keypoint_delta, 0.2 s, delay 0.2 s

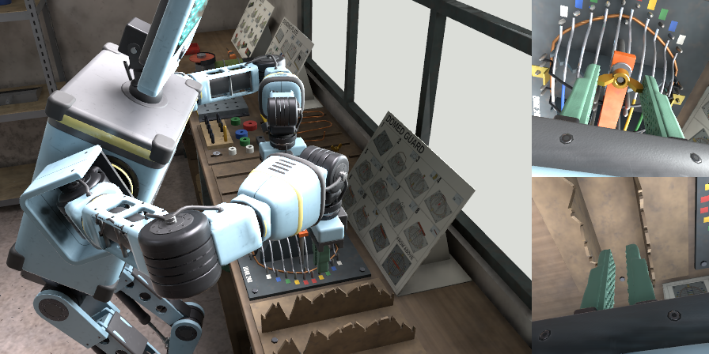R 80 672 781, 0 100 0, -23 0 97, 13. L 17 734 1164, -1 100 0, 97 1 23, 40. Base. Camera 868, -2 52 85, 100 4 0

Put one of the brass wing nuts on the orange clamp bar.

R500500500 L499500501514500501490500496 B500500500
